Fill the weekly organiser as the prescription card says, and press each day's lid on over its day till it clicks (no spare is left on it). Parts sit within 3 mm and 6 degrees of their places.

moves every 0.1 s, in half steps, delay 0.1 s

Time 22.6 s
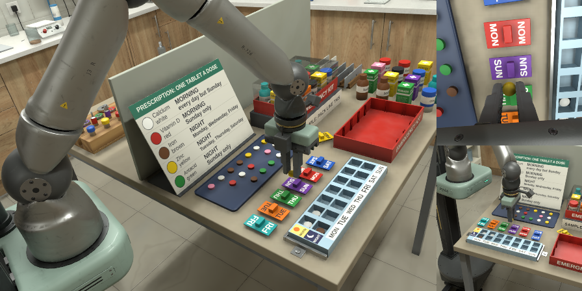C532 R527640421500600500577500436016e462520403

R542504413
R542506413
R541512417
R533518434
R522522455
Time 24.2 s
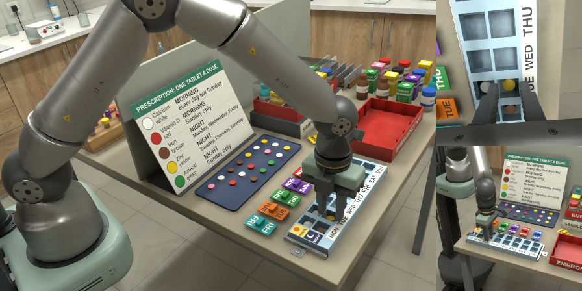C532 R541647393500600500577500436027e474528390

hold
R488488513
R474478531
R455478552
R439484566
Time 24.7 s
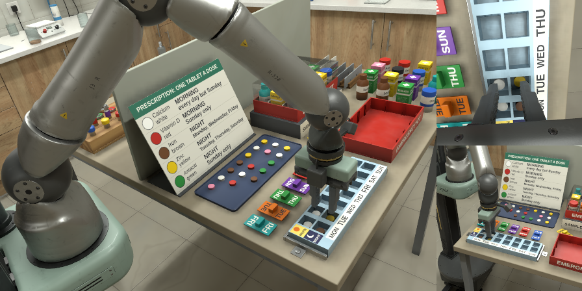C532 R537644398500600500577500436027e471525391

R431488576
R431492576
R431498576
R431500576
R431502578
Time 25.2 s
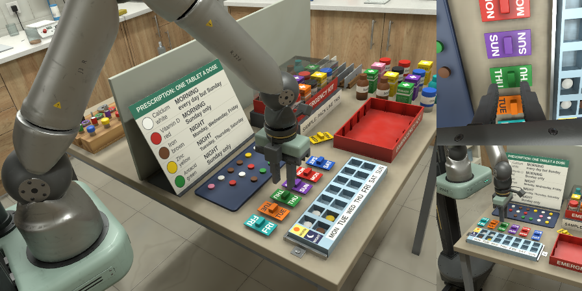C532 R518642418500600500577500436027e460517400

R431504578
R431508576
R434514572
R450520556
R467522538
